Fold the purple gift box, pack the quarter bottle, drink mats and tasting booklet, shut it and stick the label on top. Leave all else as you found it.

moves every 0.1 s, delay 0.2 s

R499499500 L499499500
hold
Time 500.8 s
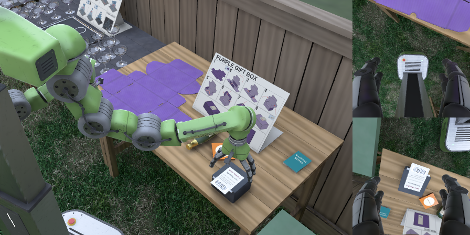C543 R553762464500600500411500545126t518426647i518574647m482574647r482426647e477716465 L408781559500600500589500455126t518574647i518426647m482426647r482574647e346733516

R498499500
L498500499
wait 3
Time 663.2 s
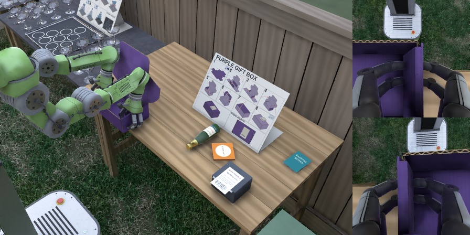C543 R445808562477592468430508571005t519489629i518510628m482511628r482489628e414733522 L404804604472592474432500573018t518518628i518483627m482480628r482518628e359728580

L496501503t500495497i500512494r500486492
L496501503i500511495r500486493
L497500503t500496498i500510495m500511494
L498499502t500491498i500514494m500514494r500482492
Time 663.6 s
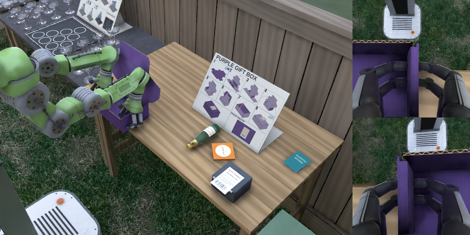C543 R444808562477592468430508571005t519489629i518510628m482511628r482489628e414733522 L403805605472592474432500573007t518513626i518489625m482490625r482512626e358728580

L497500502i500515494m500515493
Lt500492497i500517492m500516491r500482490
L498501500502501503500i500518489m500518489r500482488
L499501499504502506500
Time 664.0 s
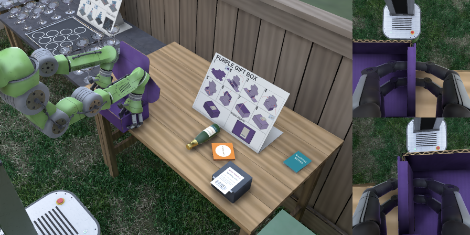C543 R444808562477592468430508571005t519489629i518510628m482511628r482489628e414733522 L403804606472592474432500573005t518510627i518488627m482489627r482510628e358728580

Lt500492495
Li500517489
hold
hold
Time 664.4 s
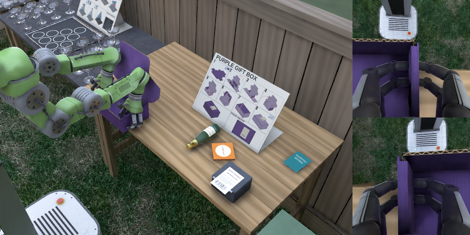C543 R444808562477592468430508571005t519489629i518510628m482511628r482489628e414733522 L403804605467591477433494574005t518510628i518489627m482489627r482511628e360727580

L499505500t500494496i500513493m500513493r500485491
L499509500t500496498i500510495m500510495r500488493
L498512500t500498498i500508496m500508496r500490494
L498514500t500498499i500506498m500506498r500492496
L498515500t500499500i500504499m500505499r500493498
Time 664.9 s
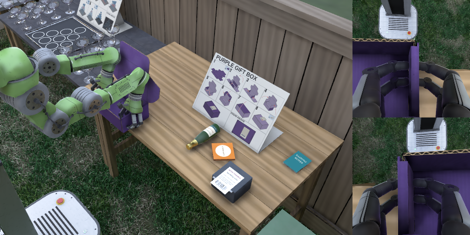C543 R444808562477592468430508571005t519489629i518510628m482511628r482489628e414733522 L403805606467592477433494574005t518511627i518489627m482489627r482511628e361728580

L498514499m500504500r500494499
L498512499t500500501i500503500r500495499
Rt499511492m500484490r500518488 L498514499m500503499
L497515498499500502500
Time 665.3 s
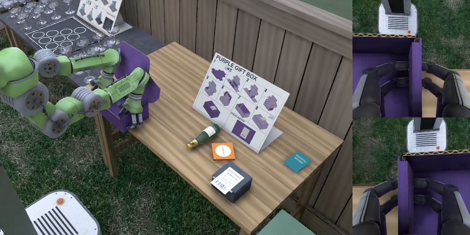C543 R444808562477592468430508571005t519489629i518510628m482511628r482489628e414733522 L403807606467592478433494574006t518511627i518489627m482489627r482511628e361729580

L496516498i500502499m500502499r500495498
hold
Lr500496498
Li500501500
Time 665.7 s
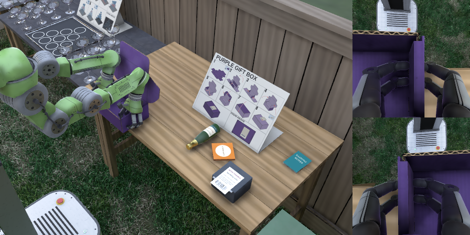C543 R444808562477592468431508572005t518489629i518510628m482511628r482489628e414733523 L403808606469593481433493574006t518512628i518490627m482490627r482511628e360730579

hold
hold
R498504496 L495509497
R498502496 L495504497e505501504
R498500496 L496500497e504501503
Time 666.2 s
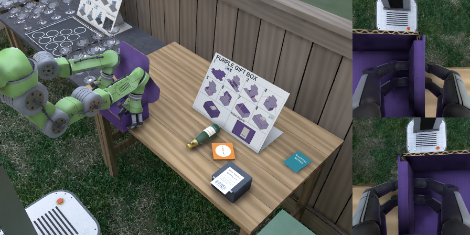C543 R444808562477592468431508572005t518489629i518510628m482511628r482489628e414733523 L403808606469593481433493574007t518512628i518490627m482490627r482512628e360731579

R498498496 L496497497e503499503
R498498496e507497506 L496497497e503498503
Lt500500499i500502499
R498501497
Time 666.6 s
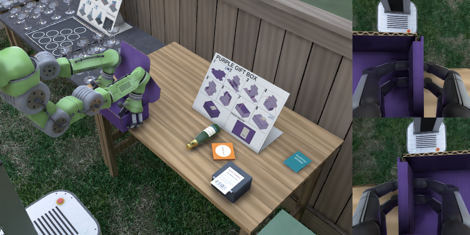C543 R444807562475591466430508571005t518489629i518510628m482511628r482489628e414732523 L403807606467592479433493574007t518512629i518489628m482489628r482511628e360731579

hold
Lr500496498 B501500500
B507501500
B518504499
